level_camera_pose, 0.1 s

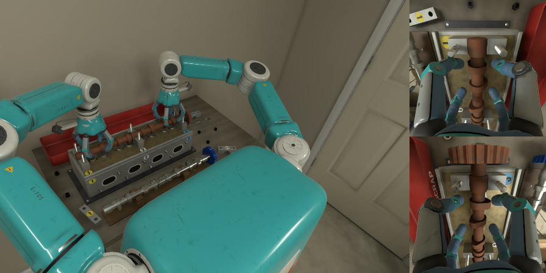R -66 582 785, 1 100 0, -8 0 -100, 60, tips 0 -37 123, 37 0 123, 0 37 124, -37 0 123. L -278 588 602, -1 100 0, -100 -1 8, 60, tips 0 37 123, 36 0 124, 0 -37 123, -37 0 124. Base. Camera 732, 8 64 76, 99 -12 0
R484646446501600500492500400060t500500500i500500500m500500500r500500500 L430647401499600500400499508060t500500500i500500500m500500500r500500500 B500500500

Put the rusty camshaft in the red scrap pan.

R484649446501600500492500400061 L430650401499600500400499508061t500501500
